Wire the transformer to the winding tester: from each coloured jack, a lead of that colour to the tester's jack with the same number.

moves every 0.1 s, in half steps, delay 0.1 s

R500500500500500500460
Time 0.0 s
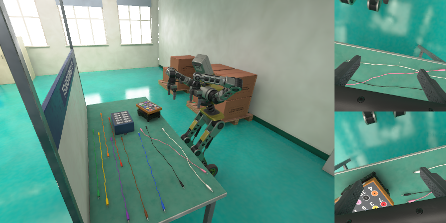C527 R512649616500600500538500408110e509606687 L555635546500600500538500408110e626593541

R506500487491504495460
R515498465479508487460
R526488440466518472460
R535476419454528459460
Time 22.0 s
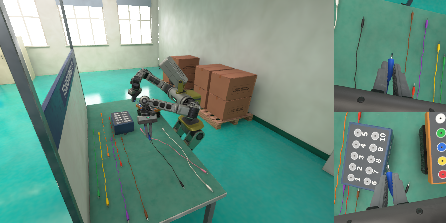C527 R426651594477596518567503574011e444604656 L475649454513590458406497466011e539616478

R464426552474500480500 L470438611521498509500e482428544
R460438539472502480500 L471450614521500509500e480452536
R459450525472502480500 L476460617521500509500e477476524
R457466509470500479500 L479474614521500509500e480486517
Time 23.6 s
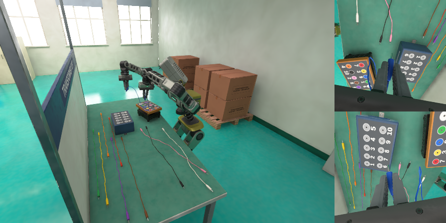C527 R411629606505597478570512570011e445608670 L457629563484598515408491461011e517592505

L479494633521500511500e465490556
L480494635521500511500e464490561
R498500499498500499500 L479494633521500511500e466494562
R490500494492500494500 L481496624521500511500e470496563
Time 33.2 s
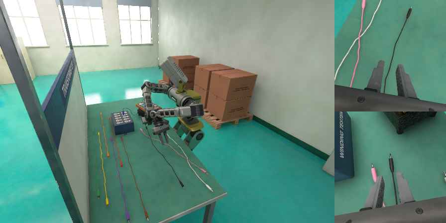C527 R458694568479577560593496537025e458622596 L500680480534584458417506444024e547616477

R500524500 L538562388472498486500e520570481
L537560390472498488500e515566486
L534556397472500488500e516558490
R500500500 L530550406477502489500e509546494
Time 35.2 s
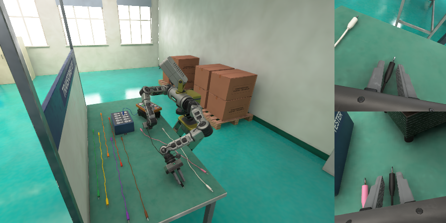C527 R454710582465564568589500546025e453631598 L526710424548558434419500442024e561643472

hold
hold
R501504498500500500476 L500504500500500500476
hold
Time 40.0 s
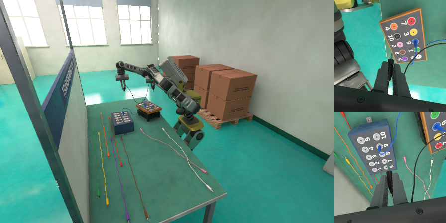C527 R403631614515593466591501542011e447608674 L469629622504592538401509487010e499592538

R465596482472500486500 L491578546519504510500
R477618489476502487500 L495594528519504510500e474536478
R488624493481502490500 L496602516517504510500e477536473
R495622497486500493500 L498606507513504509500e480534478
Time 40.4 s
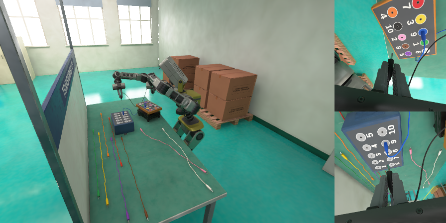C527 R395653610524580446591500541011e442621675 L467647633498585552400503491010e494599537

R498616499 L500608502508502506500e481534490
R498596500498500499500 L500594500505500503500e483530498
R500570500 L500570500e486522503
R500540500 L500540500
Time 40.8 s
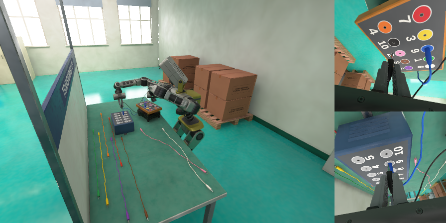C527 R394675609527577442591499541011e441632679 L467669634496582557400500492010e489606535

R500516502 L500516500
hold
hold
hold
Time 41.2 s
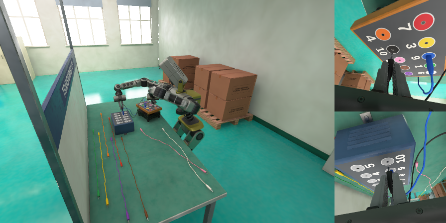C527 R394679609527577442591500541011e441634679 L467672634496582557400500492010e488608535

hold
hold
hold
R501506498 L500506498
R501510496 L499512496
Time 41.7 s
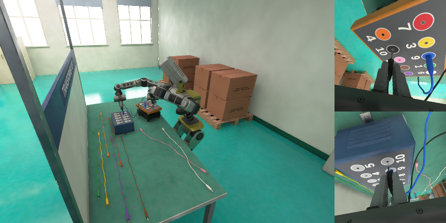C527 R394679609527577442591500541011e441634679 L467672634496582557400500492010e488608535

R500512498 L499512496
R500510500 L500510498
R500512500 L500510500
R500512500 L502512500
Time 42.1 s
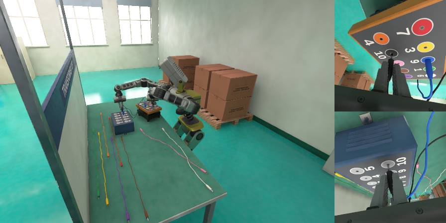C527 R394681609527577442591500541011e441635679 L467675633496582557400500492010e488609535

R500512500 L500514500
R500512500 L500514498
R500512500
hold
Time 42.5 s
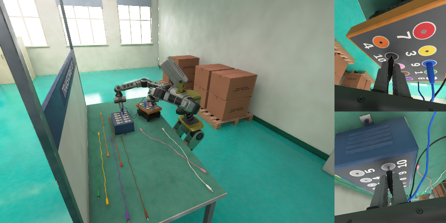C527 R394682609526577442591500541011e441636679 L467677633496582557400500492010e487610535

hold
R500516500502500501500 L499508496496500499500
R500522502 L501514496
R499530502504500501500 L500524494496500499500
R499534504506500500500 L500530494494500500500
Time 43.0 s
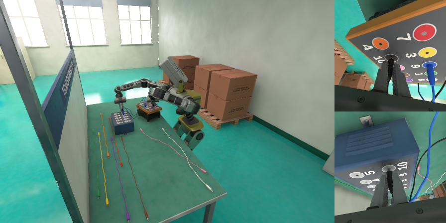C527 R394684609526577442591501541010e441636679 L467678633496582557400500492010e487610536

R497536505 L500534494
R497538505 L500536492491502498500e499500515
R499534504508500500500 L500528492e501498512
R499530504 Le499500513
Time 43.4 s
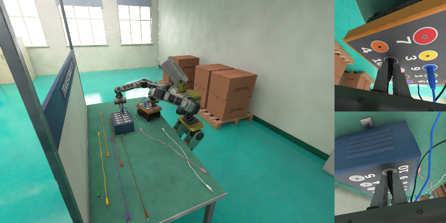C527 R394685609526577442591501541011e440637679 L467679633495582557400500492011e487611536

hold
hold
R499518502504500499500 L500516494493500498500
R500508500501500498500 L501506496496500499500
R500502500 L501500498
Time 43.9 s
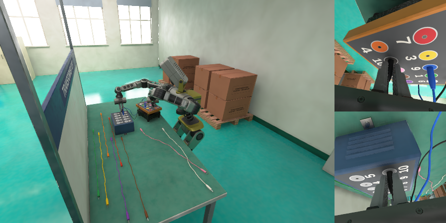C527 R394685609526577442591501541010e441637679 L467679633495582558400500492010e487610536

R502498500 L500496498498500499500
hold
R502496500500500498500 L500496498500500500500
hold
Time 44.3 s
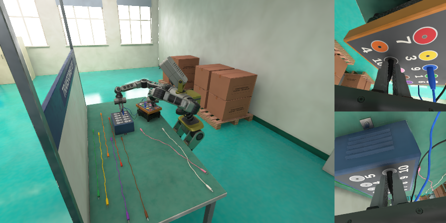C527 R394685609526577442591500541010e441637680 L467679633496582557400500492010e487610536

hold
R500498500500500500514 L500498498500500500514
R500500500 L500498500
hold
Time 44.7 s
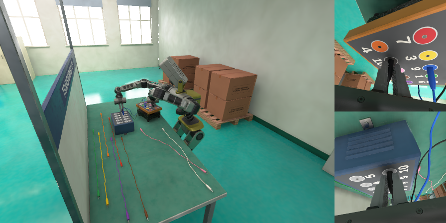C527 R394685609526577442591500541015e441637679 L467679633496582557400500492015e487610536

R499500502e502492500 L500496500
R493476514 L500474490
R488446526 L502446475
R490418533505500503500 L503418456e527470450
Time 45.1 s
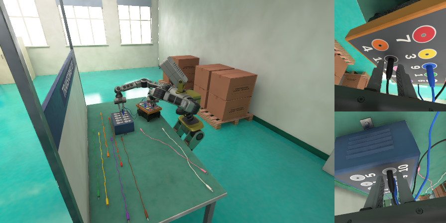C527 R394685610526577442591500541024e441636679 L467678633496582557400500492024e488610535

R497406530508498508500 L505406437496500499500
R521426501518496514500 L506420410489500499500
R542460471526494520500 L505444387485498498500e547480422
R551474454531492525500 L505466373481498497500e551484423
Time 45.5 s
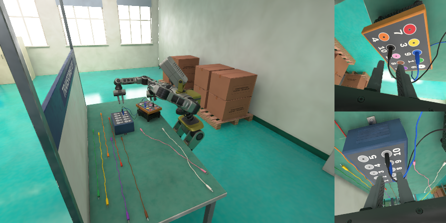C527 R394666615522582447591503542024e443628681 L468659619496584554400500492024e495604522

R552472454531492525500e507450486 L506478369479498497500e552492427
R552470454531492523500e504448474 L506486369478500495500e553498431
R552470454530492521500e503448464 L506486367478498495500e554500437
R552470454530490521500 L506488365476498496500e556502443
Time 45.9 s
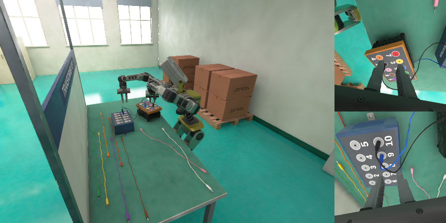C527 R403661606510593466588508548024e444618679 L469653595497590543400501491024e506602506

R552468454530490521500 L506488365477498498500e557502447
R552468454532490521500 L506488365477498498500e556504453
R552468454534492520500 L506488365477498498500e553508458
R552470454534492520500 L505488363476498496500e551510465
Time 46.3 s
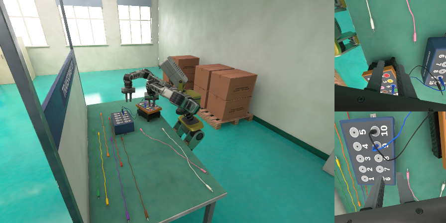C527 R416653595494599491582510557024e445607667 L470650563498596527401501489024e518602494

R552470454532490519500 L505488363476498496500e550508469
R552472454533490517500 L506488365477498498500e547510472
R553474456533492517500 L506488365477498498500e543510475
R549482457531492517500 L505488363477498498500e538512478
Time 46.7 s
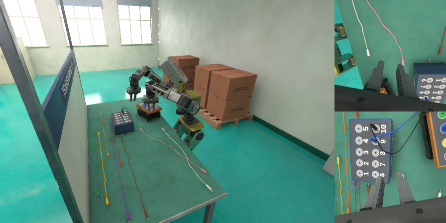C527 R427647586479597515577507564024e450596649 L472647535500599511401502487024e529605487

R544490462529492516500 L505488363477498498500e534512481
R534500471523496511500e533482432 L503490363477498498500e529512485
R524506480516498506500e533484451 L506492365477496498500e526512487
R512506489507498504500e520490474 L505498371477496498500e522512488
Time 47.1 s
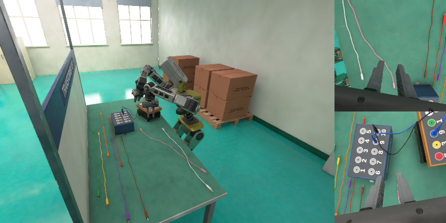C527 R437644578468588533573501568024e457591631 L473644506502600496401501486024e537607482

Re508496492 L504504384479498499500e518512489
L502510409483500498500e513510493
R498502500500500498500 L501510436487500499500
L500506467
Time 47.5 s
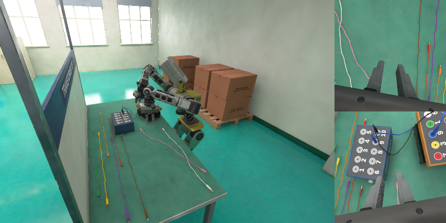C527 R438645576465587536572500569024e460589628 L474644482503598483401500484024e541610480

hold
hold
hold
R500504500 L500506500
R500516500e500516500 L500518500e498516500
